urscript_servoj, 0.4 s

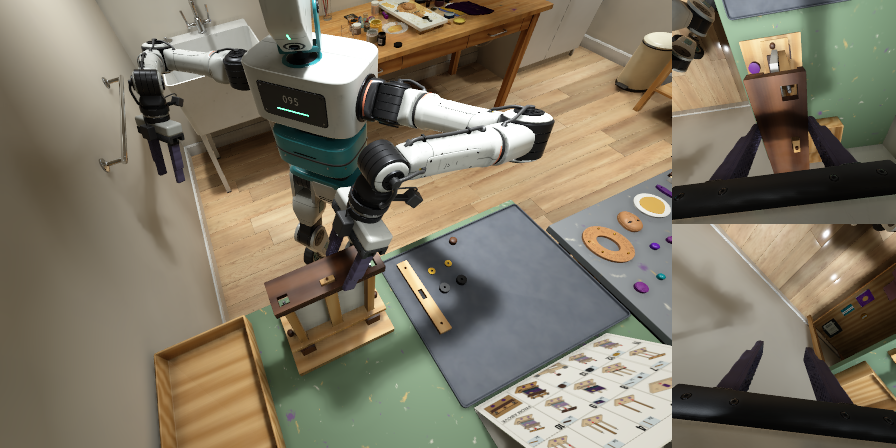R joints 94 86 -76 137 87 -89 51, 375 -330 265, 35 0 -94, 0 100 0, 66. L joints 127 70 -108 110 106 -81 2, 461 296 328, 27 -21 -94, 62 79 0, 75. Torso joints 392. Base. Camera 715 474 906, -49 -33 -81, -47 88 -8
servoj([1.6348, 1.5024, -1.3312, 2.3880, 1.5214, -1.5524, 0.8836]) # right
rq_move(123) # right
servoj([2.2117, 1.2141, -1.8838, 1.9221, 1.8582, -1.4199, 0.0373]) # left
rq_move(106) # left
set_torso([0.392])
set_base([0.000, 0.000, 0.0000])

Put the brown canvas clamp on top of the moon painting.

servoj([2.1933, 1.2249, -1.8887, 1.9356, 1.8423, -1.3991, 0.0373]) # left
rq_move(125) # left
set_base([0.000, 0.000, -0.0002])
